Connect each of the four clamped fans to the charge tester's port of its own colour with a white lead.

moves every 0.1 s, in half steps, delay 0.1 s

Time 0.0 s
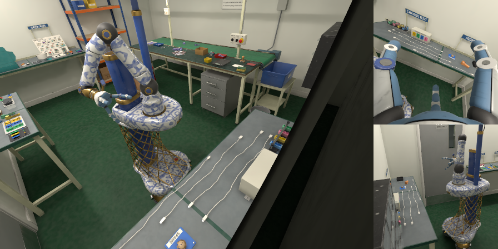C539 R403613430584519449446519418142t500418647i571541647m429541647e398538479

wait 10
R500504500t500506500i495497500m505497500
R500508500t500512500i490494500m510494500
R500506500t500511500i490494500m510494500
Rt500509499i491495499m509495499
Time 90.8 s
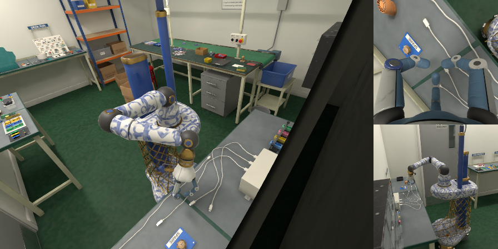C539 R477670337479591464546541578026t500479633i518511633m482511633e415601383

R423538440507530494500e478530511
R436546450506524496500e484532507
R451554462503520497500
R471552477500514500500
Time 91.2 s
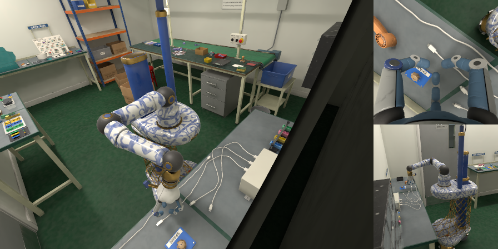C539 R460681325476594475564534569026t500479633i518511633m482511633e409609386

R487546490498510499500
R497526497
R500508500500502500500
hold
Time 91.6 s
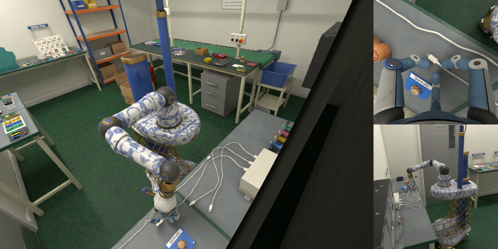C539 R459687323475594476568534565026t500479633i518511633m482511633e410612385

hold
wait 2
Rt500514505
R500500500t500517502
Rt500523491
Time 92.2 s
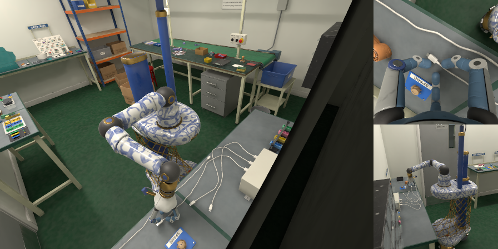C539 R459687323475594476567534565021t500486636i518511633m482511633e410612385

Rt500526482
Rt500524480
Rt500521478
Rt500514482
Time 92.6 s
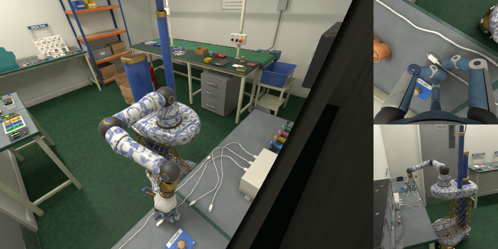C539 R459687323475594476567534565025t500520613i518511633m482511633e410612385

Rt500508489
hold
hold
R499502497500502500500
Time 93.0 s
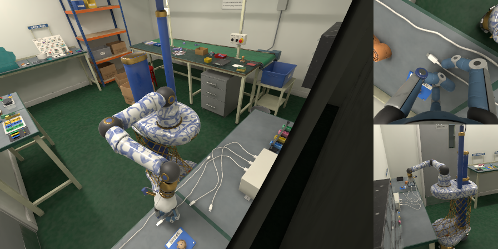C539 R459687323475594476567534565031t500528602i518511633m482511633e410612385

R497506497500506500500
R497508497500510500500
R497510497498510499500
R497510497498508499500
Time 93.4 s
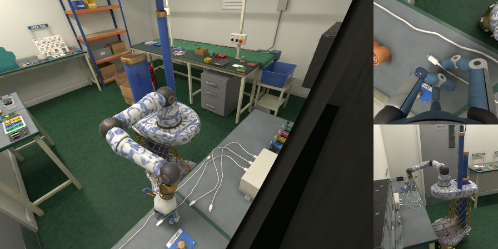C539 R458688323474594477571534561031t500528602i518511633m482511633e411613385

R496510498500506500500
R500512500
R500512500
R500510500e499514497
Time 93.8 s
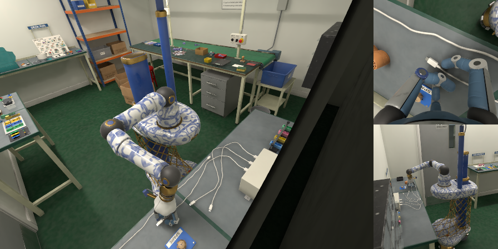C539 R458691322474594478573534559031t500528602i518511633m482511633e411614384

R500508500
R500500500
R500498500
hold
hold
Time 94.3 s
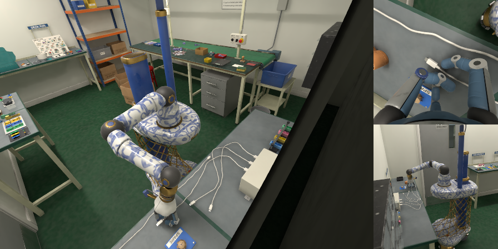C539 R458691322474594478573534559031t500528602i518510632m482510633e411615384

hold
hold
hold
R500498500
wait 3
Ri491494502m510495502
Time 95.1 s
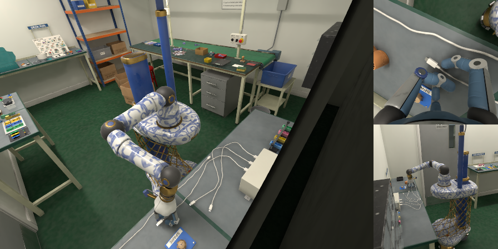C539 R458691322474594478573534559031t500528602i518510632m482510633e411615384

Ri490494502m510494502
Ri489494500m511494500
Ri488493497m512493497
Ri487493494m513492494
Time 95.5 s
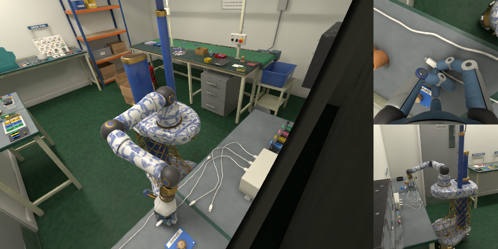C539 R458691322474594478573534559014t500528602i508504635m492504635e411615384

Ri486493492m514493492
Ri485495491m514495491
Ri485497491m514498491
Ri486499491
